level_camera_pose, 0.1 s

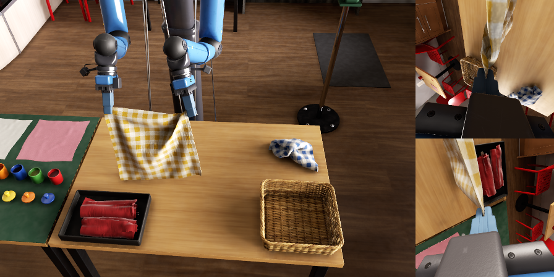R -376 830 957, -5 84 -54, -8 -54 -84, 2. L -83 828 931, 21 84 -50, 23 46 86, 3. Base. Camera 1156, -2 72 70, 100 3 0
R406708489495584446492446416002 L479707483521584450523546586003 B500500500

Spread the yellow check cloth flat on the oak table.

R406712496495585448493448415000 L480712489521584450523545586000
